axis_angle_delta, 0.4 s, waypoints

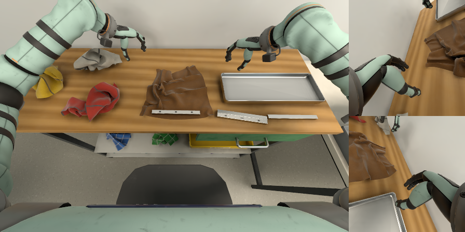R 536 -220 948, -1 6 -100, 80 60 3, 41, tips 13 13 105, 18 67 105, 3 66 105. L 591 147 947, -2 -6 -100, -69 72 -3, 61, tips 13 -3 105, 18 -75 105, 3 -77 105. Base. Head 0 55. Camera 147 -1 1313, 43 0 -90, 0 -100 0

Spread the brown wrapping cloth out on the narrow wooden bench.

right position: 2.6 5.5 -1.0; rotation: -0.18 -0.15 0.97 14.9; gripper: 3.9; thumb: 0.0 0.3 0.0; index: 0.0 -0.2 0.0; middle: 0.0 -0.2 0.0
left position: -0.7 -3.9 -1.6; rotation: 0.22 -0.22 -0.95 9.4; gripper: 4.9; thumb: 0.0 -0.6 0.0; index: 0.0 0.7 0.0; middle: 0.0 0.7 0.0
base: 0.0 0.0 0.0
head: -0.2 0.0
